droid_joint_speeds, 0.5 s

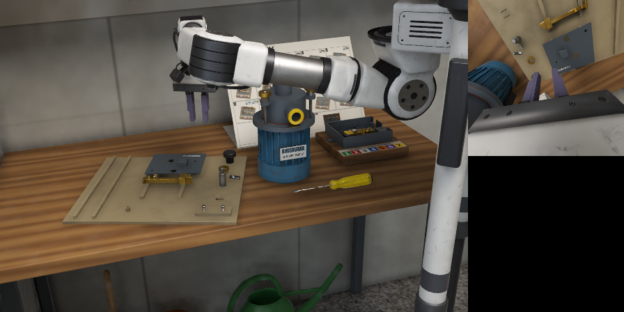R joints -41 104 93 97 77 85 20, 761 -78 168, 0 0 -100, 97 25 0, 24. Torso joints 666. Base. Camera 10 1050 663, 46 -79 -41, -88 -48 -5

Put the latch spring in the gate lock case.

[-0.40, -0.17, 0.21, 0.11, 0.21, -0.21, 0.02, 0.78, 0.000, 0.000, 0.000, 0.000]
